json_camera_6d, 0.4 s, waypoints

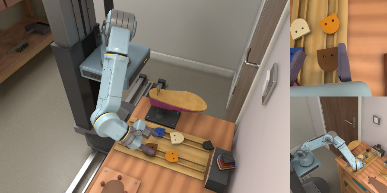R 19 189 863, 76 55 34, -20 70 -69, 64. Base. Camera 1635, 1 -70 -71
{"arm": {"position": [0.019, 0.189, 0.863], "rotation": [0.615, -0.454, -0.644, -0.205, 0.697, -0.687], "gripper": 0.064}, "base": [0.000, 0.000, 0.000]}

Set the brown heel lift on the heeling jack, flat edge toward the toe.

{"arm": {"position": [0.016, 0.212, 0.892], "rotation": [0.615, -0.455, -0.644, -0.204, 0.697, -0.687], "gripper": 0.064}, "base": [0.000, 0.000, 0.000]}
